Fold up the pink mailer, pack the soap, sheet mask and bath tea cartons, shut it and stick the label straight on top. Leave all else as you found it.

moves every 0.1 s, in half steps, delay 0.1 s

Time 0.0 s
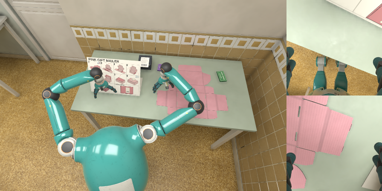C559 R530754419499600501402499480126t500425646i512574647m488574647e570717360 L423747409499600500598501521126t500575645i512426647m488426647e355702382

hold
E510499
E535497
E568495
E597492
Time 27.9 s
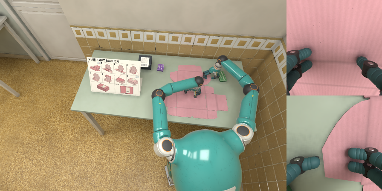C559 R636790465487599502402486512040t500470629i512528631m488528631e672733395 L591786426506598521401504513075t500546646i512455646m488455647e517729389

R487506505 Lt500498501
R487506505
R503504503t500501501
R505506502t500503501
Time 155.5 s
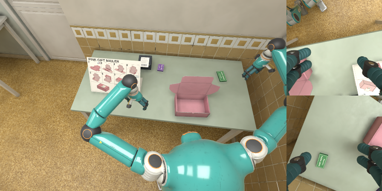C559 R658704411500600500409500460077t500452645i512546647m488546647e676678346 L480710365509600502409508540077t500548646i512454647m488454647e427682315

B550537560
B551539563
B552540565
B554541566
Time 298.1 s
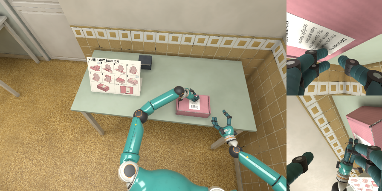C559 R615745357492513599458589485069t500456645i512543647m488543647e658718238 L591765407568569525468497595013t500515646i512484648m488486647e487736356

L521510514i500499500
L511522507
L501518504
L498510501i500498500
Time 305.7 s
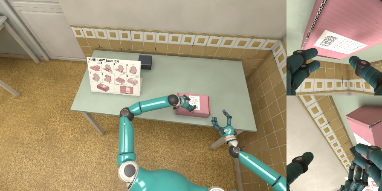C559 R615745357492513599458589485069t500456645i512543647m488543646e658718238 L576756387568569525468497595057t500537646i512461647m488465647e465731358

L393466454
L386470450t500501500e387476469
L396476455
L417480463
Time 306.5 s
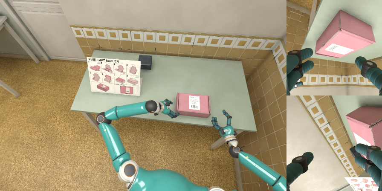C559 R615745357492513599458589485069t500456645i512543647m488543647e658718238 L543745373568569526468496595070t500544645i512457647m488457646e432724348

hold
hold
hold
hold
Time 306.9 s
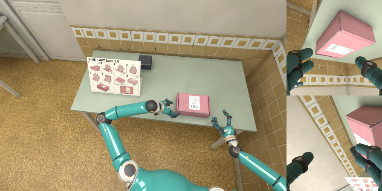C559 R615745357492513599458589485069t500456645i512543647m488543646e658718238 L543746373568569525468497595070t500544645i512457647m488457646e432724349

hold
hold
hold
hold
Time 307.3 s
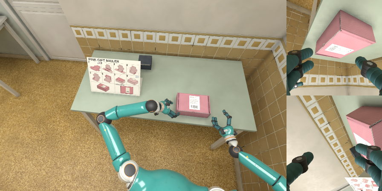C559 R615745357492513599458589485069t500456645i512543647m488543647e658718238 L543746373568569525468497595070t500544645i512457647m488457646e432724349

done
